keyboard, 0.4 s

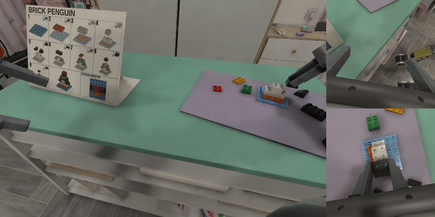R 431 262 434, -42 88 21, 45 0 89, 30. L -241 173 219, 75 62 24, 25 7 -97, 110. Base. Camera 355, 0 67 75, 100 0 0

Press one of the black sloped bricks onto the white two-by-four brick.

R> a1 f19 x30
